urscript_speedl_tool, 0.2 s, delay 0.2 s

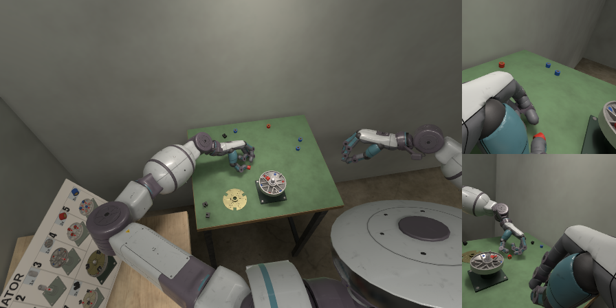R 433 844 584, -48 86 -15, -70 -28 66, 0, tips 21 51 152, 30 65 155, 6 64 154. L 76 1010 660, 55 74 -39, -58 0 -82, 11, tips 24 -36 133, 26 -81 135, 9 -54 93. Base. Camera 1029, 0 81 58, 100 0 0

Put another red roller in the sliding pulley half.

speedl(in_tool([0.000, 0.000, 0.000, 0.00, 0.00, 0.00]), a=5) # right
rq_move(255) # right
set_thumb([0.000, 0.000, 0.000]) # right
set_index([0.000, 0.000, 0.000]) # right
set_middle([0.000, 0.000, 0.000]) # right
speedl(in_tool([0.003, -0.010, -0.008, -0.61, -0.31, 0.99]), a=5) # left
rq_move(230) # left
set_thumb([0.000, 0.000, 0.000]) # left
set_index([0.000, 0.000, 0.000]) # left
set_middle([0.000, 0.000, 0.000]) # left
set_base([0.000, 0.000, 0.00])
